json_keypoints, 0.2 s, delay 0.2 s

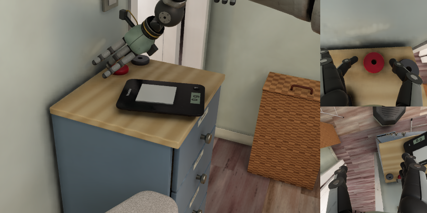R 477 -293 238, 0 0 -100, 0 100 0, 126, tips 0 -75 145, 23 74 147, 0 74 147, -23 74 147. L 733 -81 40, 68 3 -73, 2 -100 -2, 76, tips 0 48 145, 23 -101 130, 0 -46 147, -23 -101 131. Camera 100 757 479, 44 -75 -50, -85 -52 4
{"right": {"points": [476.8, -293.5, 357.5, 476.6, -366.3, 237.4, 476.7, -220.2, 237.6], "thumb": [0.0, -75.3, 145.1], "index": [23.0, 73.6, 146.7], "middle": [0.0, 73.6, 146.7], "ring": [-23.0, 73.6, 146.7]}, "left": {"points": [651.0, -84.6, 128.3, 733.6, -129.6, 39.6, 731.8, -33.4, 41.4], "thumb": [0.0, 48.1, 144.8], "index": [23.0, -101.4, 130.3], "middle": [0.0, -45.9, 146.6], "ring": [-23.0, -100.6, 131.0]}}

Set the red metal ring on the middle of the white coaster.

{"right": {"points": [477.1, -293.6, 357.0, 476.8, -366.6, 236.9, 477.0, -220.5, 237.1]}, "left": {"points": [650.8, -84.7, 125.6, 733.4, -129.8, 36.8, 731.6, -33.3, 38.6], "index": [23.0, -103.4, 129.0], "middle": [0.0, -46.5, 146.7], "ring": [-23.0, -102.9, 128.7]}}
